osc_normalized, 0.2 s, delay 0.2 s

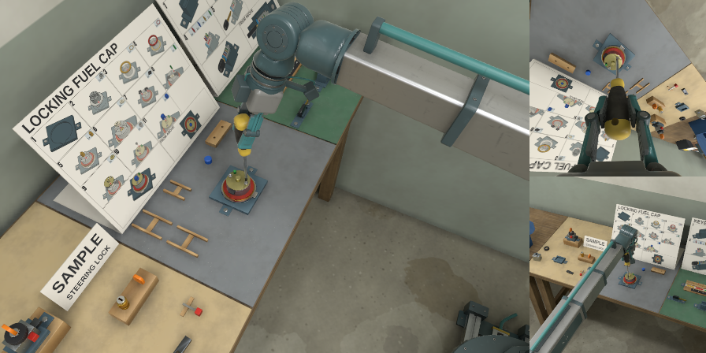R 775 -385 209, 31 7 -95, -23 97 -1, 32. Base. Camera 748 157 828, -2 -58 -81, -100 2 1

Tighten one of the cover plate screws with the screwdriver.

[-0.001, 0.001, 0.004, 0.010, -0.009, 0.716, 0.59, 0.000, 0.000, 0.000]
